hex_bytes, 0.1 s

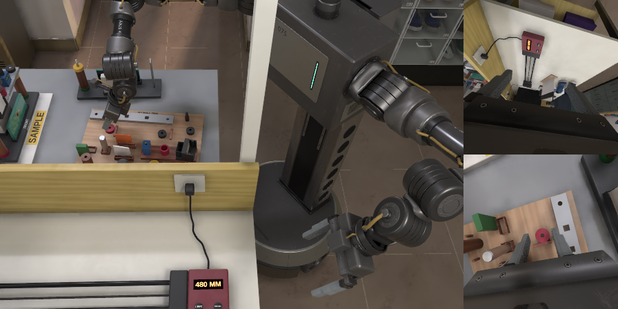R -373 1165 972, -42 91 5, 11 0 99, 44. L 198 842 346, -57 82 -3, 5 0 -100, 110. Base. Camera 1226, 3 81 59, 100 -4 0

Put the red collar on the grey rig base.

7C47FC87D800800800996800800800800800800000800800800
